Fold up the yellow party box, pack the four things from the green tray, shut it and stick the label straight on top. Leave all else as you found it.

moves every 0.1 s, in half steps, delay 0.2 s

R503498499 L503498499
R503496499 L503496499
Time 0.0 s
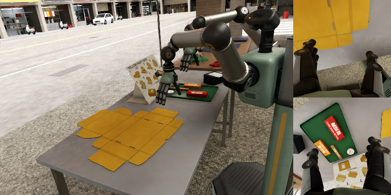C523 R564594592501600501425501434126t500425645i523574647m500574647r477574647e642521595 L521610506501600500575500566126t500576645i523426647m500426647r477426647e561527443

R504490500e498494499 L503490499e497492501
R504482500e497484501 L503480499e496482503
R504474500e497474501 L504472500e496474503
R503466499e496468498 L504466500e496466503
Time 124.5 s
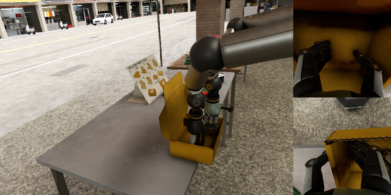C523 R570643478503600505458506410032t500475643i523525646m500524646r477525646e608531518 L543647445501600502455502411058t500539645i523462646m500463646r477463647e539531384

R504500509471500512500t500512497i500493499m500494499r500494499 Li500485502
R504500509470500514500t500512497i500493499m500493499r500493499
R503502508470500514500t500512497i500492498m500492498r500493498
R503500508472500515500i500490497m500491498r500491498
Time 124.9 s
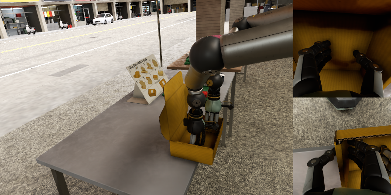C523 R570643479496599489458488410023t500481642i523522646m500522645r477522645e618532527 L543647445501600502455502411058t500539645i523462646m500463646r477463647e539531384

R502498505473500513500t500511497i500490497m500490497r500490497
R502498505473500513500t500511497i500489497m500489497r500489497
R502496505473500513500t500512496i500488496m500488496 Lm500499501
R500496504481500510500t500513496i500488496r500488496 Li500485503
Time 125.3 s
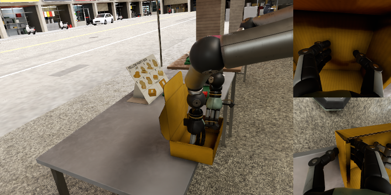C523 R571643480487594470460467415019t500484642i523521646m500521646r477521646e631534535 L543647445501600502455502411058t500539645i523462646m500463646r477463647e539531384

R501496503490500506500
R499496502t500514495i500487496m500487496r500488496 Li500486502
hold
Rt500516493i500486495m500486495r500487495
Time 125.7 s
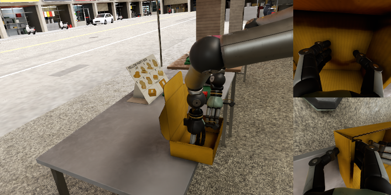C523 R571643480481589460462455419018t500484642i523520646m500520646r477520646e639536538 L543647445501600502455502411057t500539645i523462647m500464647r477463647e539531384

Rt500518493i500486495r500487495
Lm500498500
Rt500519492i500486495m500487495r500487495
Rt500520491m500486495r500487495
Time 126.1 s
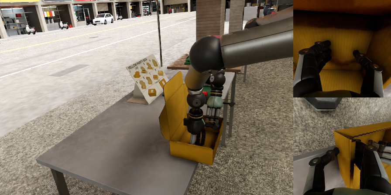C523 R571643480481589459462455419015t500485642i523518646m500518646r477517645e639536538 L543647445501600502455502411057t500539645i523462647m500464647r477463647e539531384

Rt500521490i500485494m500486495r500486495
hold
Rt500523490i500485494m500486495r500486495
Rt500524489
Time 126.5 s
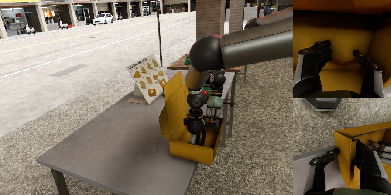C523 R571643480481589459462455419013t500485643i523516645m500516645r477516645e639536539 L543647445501600502455502411057t500539645i523462647m500464647r477463647e539531384

Li500486502
Rt500525487i500485493m500486494r500486494 Lm500497500
hold
hold
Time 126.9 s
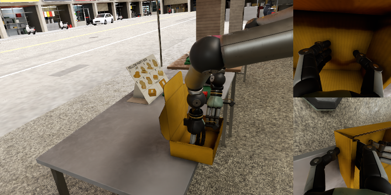C523 R571643481481589459462455419011t500486643i523515645m500515645r477515645e639535539 L543647445501600502455502411057t500539645i523463647m500464647r477463647e539531384

hold
hold
R497498496497500501500
R498496499491500504500 Lm500499500
